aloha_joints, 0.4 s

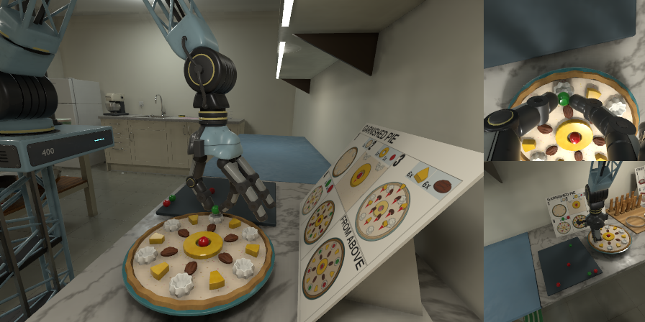R joints 11 31 -4 115 4 32 3, 641 -148 85, 3 -1 -100, 94 -35 4, 13, tips 0 -20 176, 30 118 163, 0 16 178, -30 117 162. Torso joints 522. Camera 714 -603 305, -4 97 -25, 100 5 3
[0.184, 0.542, -0.078, 2.000, 0.063, 0.567, 0.051, 0.09, 0.000, -0.020, 0.176, 0.030, 0.118, 0.163, 0.000, 0.016, 0.178, -0.030, 0.117, 0.162, 0.522]

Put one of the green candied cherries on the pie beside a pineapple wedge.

[0.184, 0.555, -0.076, 2.002, 0.065, 0.551, 0.052, 0.06, 0.000, -0.020, 0.176, 0.030, 0.117, 0.162, 0.000, 0.014, 0.177, -0.030, 0.118, 0.162, 0.522]
